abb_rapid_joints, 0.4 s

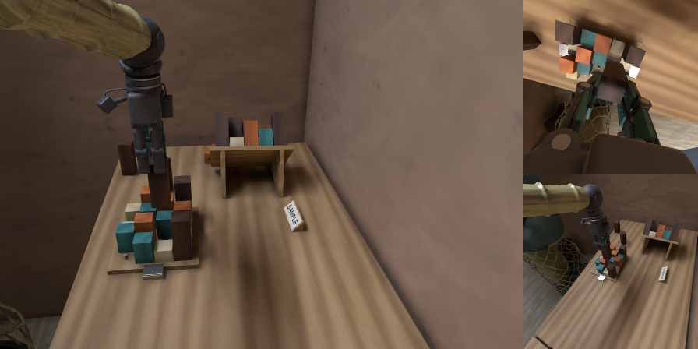R joints 150 59 29 126 -72 -70 74, 570 -340 228, 1 1 -100, -43 -91 -1, 37. Torso joints 654. Base. Camera 334 -1075 591, 50 73 -47, 83 -55 3
MoveAbsJ [149.5,59.4,28.6,126.3,-71.5,-70.1,73.7], vmax, fine, tool0;
g_MoveTo 37.2;
Set_torso [654.4];
Set_base [0.0,0.0,0.0];

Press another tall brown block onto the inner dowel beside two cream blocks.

MoveAbsJ [144.4,59.0,26.9,127.0,-76.7,-64.9,75.2], vmax, fine, tool0;
g_MoveTo 0.4;
